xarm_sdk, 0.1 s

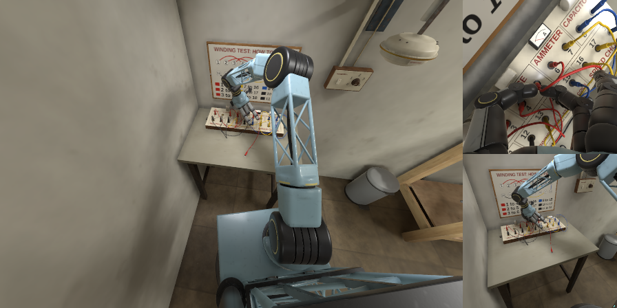R 870 -7 70, 0 -38 -92, -93 -34 14, 2, tips 0 -16 158, 30 107 170, 0 9 160, -30 103 173. Base. Camera 12 195 787, 58 -7 -81, -12 -99 0
arm.set_servo_cartesian([870.1, -7.4, 70.5, 171.3, -20.8, -67.0])
arm.set_gripper_position(11)
arm.move_thumb(0.0, -15.9, 158.2)
arm.move_index(30.3, 106.5, 170.2)
arm.move_middle(0.0, 9.3, 159.7)
arm.move_ring(-30.3, 103.1, 173.3)
base.move(0.0, 0.0, 0.0)

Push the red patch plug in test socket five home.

arm.set_servo_cartesian([868.1, -8.1, 59.3, 170.8, -20.7, -66.9])
arm.set_gripper_position(1)
arm.move_thumb(0.0, -0.5, 149.0)
arm.move_index(30.3, 98.5, 175.2)
arm.move_middle(0.0, -12.0, 144.9)
arm.move_ring(-30.3, 108.5, 169.2)
base.move(-0.1, 0.0, 0.0)
